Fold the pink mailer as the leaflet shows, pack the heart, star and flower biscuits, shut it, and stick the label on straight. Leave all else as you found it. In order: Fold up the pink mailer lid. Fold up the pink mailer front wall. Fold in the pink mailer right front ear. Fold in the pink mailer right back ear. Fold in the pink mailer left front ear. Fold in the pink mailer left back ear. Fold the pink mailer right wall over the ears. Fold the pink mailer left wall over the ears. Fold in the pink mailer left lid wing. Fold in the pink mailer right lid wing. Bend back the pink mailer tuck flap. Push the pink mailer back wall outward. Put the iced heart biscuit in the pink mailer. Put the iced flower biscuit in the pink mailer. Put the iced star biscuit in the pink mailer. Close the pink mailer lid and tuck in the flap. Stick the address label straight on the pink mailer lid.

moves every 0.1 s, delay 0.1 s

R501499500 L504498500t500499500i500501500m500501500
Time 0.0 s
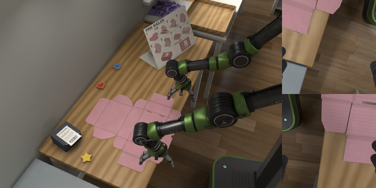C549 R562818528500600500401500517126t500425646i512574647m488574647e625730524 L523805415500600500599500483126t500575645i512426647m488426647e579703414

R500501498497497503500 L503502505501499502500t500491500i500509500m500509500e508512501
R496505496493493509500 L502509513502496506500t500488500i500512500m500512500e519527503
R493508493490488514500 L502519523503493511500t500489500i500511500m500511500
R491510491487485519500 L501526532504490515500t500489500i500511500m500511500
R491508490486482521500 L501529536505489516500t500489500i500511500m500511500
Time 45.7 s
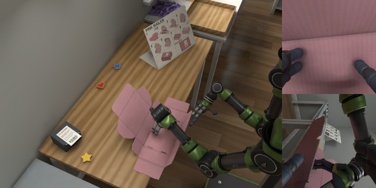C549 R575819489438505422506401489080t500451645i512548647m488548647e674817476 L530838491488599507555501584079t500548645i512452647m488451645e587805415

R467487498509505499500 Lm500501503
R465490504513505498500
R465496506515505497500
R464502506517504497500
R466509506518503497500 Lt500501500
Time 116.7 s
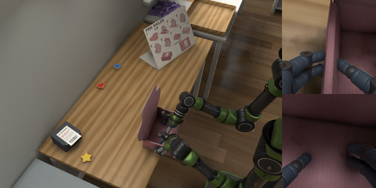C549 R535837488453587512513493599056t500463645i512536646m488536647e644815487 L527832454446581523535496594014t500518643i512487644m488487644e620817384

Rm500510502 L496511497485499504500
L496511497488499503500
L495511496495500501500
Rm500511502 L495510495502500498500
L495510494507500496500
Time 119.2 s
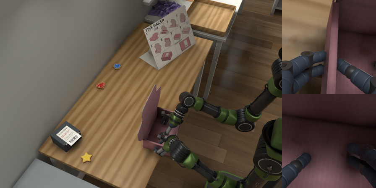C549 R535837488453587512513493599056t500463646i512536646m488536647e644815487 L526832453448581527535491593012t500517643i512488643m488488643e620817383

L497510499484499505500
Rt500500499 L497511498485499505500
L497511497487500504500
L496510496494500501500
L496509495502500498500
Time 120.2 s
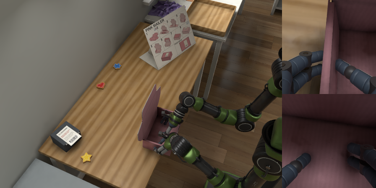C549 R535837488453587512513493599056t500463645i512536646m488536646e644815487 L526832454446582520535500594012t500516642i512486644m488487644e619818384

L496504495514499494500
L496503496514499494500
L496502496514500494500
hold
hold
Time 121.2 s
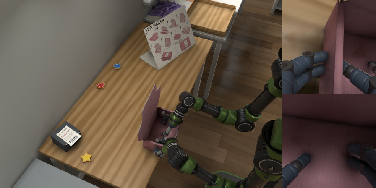C549 R535837488453588512513493599056t500463646i512536646m488536646e644815487 L526833453454579540534475591010t500516643i512490642m488488643e622818382

Rt500499500 L498505500491499504500
L498507500487499505500
L498509500484500506500
L497511501483500506500
L497513500483500506500
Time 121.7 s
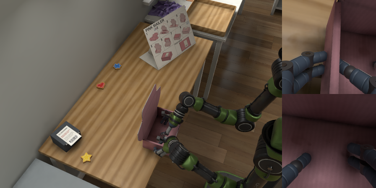C549 R535837488453587512513494599056t500463646i512536646m488536646e644815487 L526833453449581531535487593009t500515642i512489643m488488643e621817383

L497514500485499504500t500482492i500508497
Rt500499500 L497515499489499503500
L496515498496499500500
L496514496504500497500
L496514495509500494500
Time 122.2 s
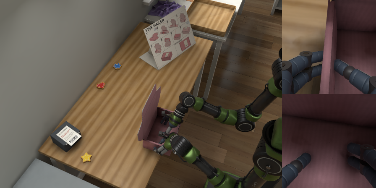C549 R535837488453587512513493599056t500463646i512536646m488536646e644815487 L526833454444581517535504594009t500513640i512487643m488488643e619817384

L495514495512500493500
Rt500499500 L495513495513500493500
L496513495512500493500
L496513496509500495500
hold
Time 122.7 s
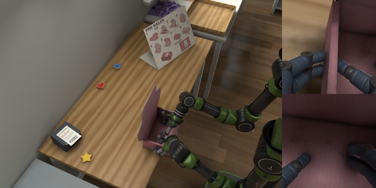C549 R535837488453587512513493599056t500463646i512536646m488536646e644815487 L526833453449580530535488593009t500515641i512489642m488488643e621818383

hold
L497512498500499498500
Rm500510502
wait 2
L497509499494499501500
L497506499489499503500
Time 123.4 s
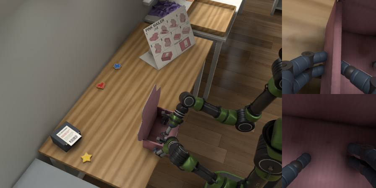C549 R535837488453587512513493599056t500463646i512536646m488536646e644815487 L526833453450580534535482592009t500516642i512490642m488488642e621818383

L497503500485499504500
L497500500485500504500
L497499499491500502500
L497499499499500500500
L497499497506499498500i500509496
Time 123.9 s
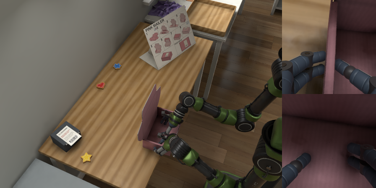C549 R535837488453587512513493599056t500463645i512536646m488536646e644815487 L526833453447582522536498593009t500515641i512488643m488488643e619818384

L497499497511499496500i500510496
L497498496514500495500
L497498496515500494500i500509496m500511495
L497498496515500494500t500480492i500511496m500514495
L497497497514499495500
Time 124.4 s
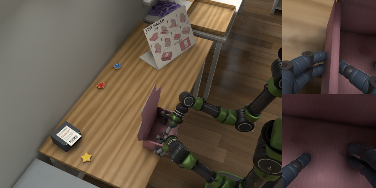C549 R535837488453588512513493599056t500463645i512536646m488536646e644815487 L526832453451581532535485592008t500514642i512490643m488488643e620818383

L498497497511499496500t500480491m500514494
L498497498t500480491i500509496m500515494
Lt500480490
L498497499
hold
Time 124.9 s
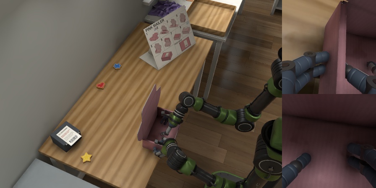C549 R535837488453588512513493599056t500463645i512536646m488536646e644815487 L526832453455579542534472590005t500512643i512492643m488489644e621818383

hold
L498498500497500502500
L499499500492500504500
L499500500488500506500
L499501500487499506500
L499502501486499506500
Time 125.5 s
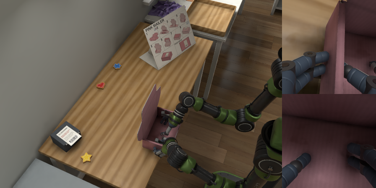C549 R535837488453588512513493599056t500463645i512536646m488536646e644815487 L526832453453580537535479591004t500512643i512492643m488490644e621817383

L499503501485499506500
L499504500485500506500
L499505500485500506500
L499506500485500506500
L499507500484499506500
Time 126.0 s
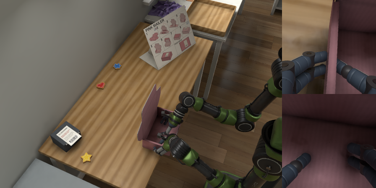C549 R535837488453587512513493599056t500463645i512536646m488536646e644815487 L526833453446582521535500593003t500511642i512491643m488491644e619817384

L499508500484500505500i500512495
L498508499485500505500
L498508499
L498508498t500483492i500515494
hold
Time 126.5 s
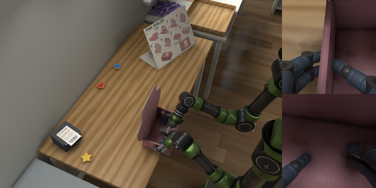C549 R535837488453587512513493599056t500463645i512536646m488536646e644815487 L526833453440580505535520592003t500510641i512488644m488491643e617817386

hold
hold
L497506498502500498500t500488495i500512495m500510495
L495503499505500496500t500496499i500504499m500503499
Rm500510503 L494501500507500495500t500501500i500499500m500499500
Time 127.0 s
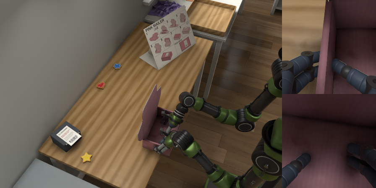C549 R535837488453587512513493599056t500463645i512536646m488536646e644815487 L526833453440580505534520592003t500510641i512488644m488491644e616817386

L494499500508500495500t500502500i500498500m500498500
L494498501507501497500t500503500i500496500m500497500
L496496501t500503500i500495500m500496500
L498489501503500496500t500509502i500492502m500490502
L499479501503500492500t500513503i500492502m500489502
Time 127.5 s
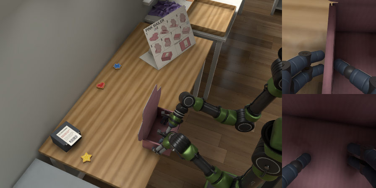C549 R535837488453588512513493599056t500463645i512536646m488536647e644815487 L524832453443582512536511593013t500516642i512484644m488487644e616817386

Rm500509502 L498468500503499488500t500510503i500493502m500490502
L497461499503499485500t500505502i500495501
L496460495501499484500
L496464489499500485500m500498501
L495477485498500489500
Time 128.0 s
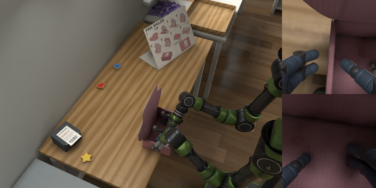C549 R535837488453588512513493599056t500463645i512536646m488537647e644815487 L524820453458589515536501593033t500526645i512476646m488476646e606816391

L494490483498500493500
L495499487
L497503493
L499507497
Rm500508502 L500511500
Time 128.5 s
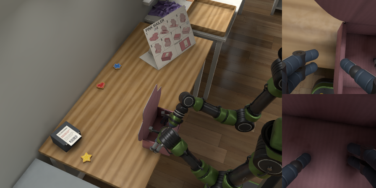C549 R535837488453588512513493599056t500463645i512536646m488537647e644815487 L522816448465593514536500593034t500526645i512476646m488475647e599814393

L500515501
L500516501
L500517501
L500518501
L500518500t500501501
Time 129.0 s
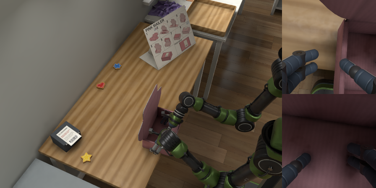C549 R535837488453587512513493599056t500463645i512536646m488536647e644815487 L522820448465592515536499593032t500525644i512476646m488475647e601815392

Lt500502502
Lt500503503
hold
Lt500504504
Lt500505504
hold
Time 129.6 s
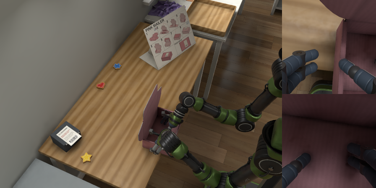C549 R535837488453587512513493599056t500463645i512536646m488536647e644815487 L522820448464592517536497593031t500524644i512476646m488475647e602815392

Rm500508502 Lt500506503
Rt500500501 L499517499
Lt500507503
Rt500495500i500504500m500512501 L499515500t500508503i500498500m500499500
R501509502t500486500i500512500m500522500 L499507500t500509503
R501505502t500483499m500524500 L500497501496500500500
R501500502t500484499m500526499 L499488500498503502500t500509503
R501495501498501499500t500487499m500520499 L498481500502507506500
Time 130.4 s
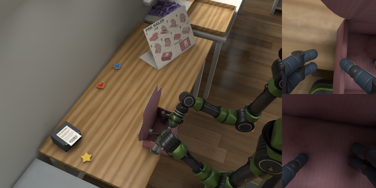C549 R535837488453588511513494599072t500456646i512544647m488544647e644815487 L522820448465592516536497593035t500526646i512474646m488474647e601815392

R500493497498502500500m500509498 L496479495508513511500t500500499
R499492493499504501500t500496500m500492500 L495484489514518516500t500495498
R499496491499504501500t500504500m500487500 L494490485518523520500
R499502493499504500500t500507501m500488501 L491494484520525523500
R499506496 L485495485518527526500t500498499
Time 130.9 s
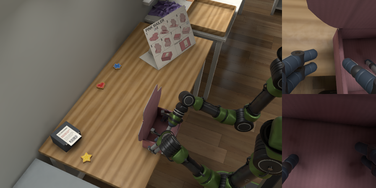C549 R535836487454588511516496599090t500444645i512547646m488555646e644815487 L520814446456584532552494585038t500529646i512474646m488474647e603816389

R500508498m500497500 L479497487514527529500
R501508499t500502500m500498500 L475499489508524530500
R501508499 L473500492503521529500
R501510500 L473501496500517527500
R501512500 L473502502499515524500
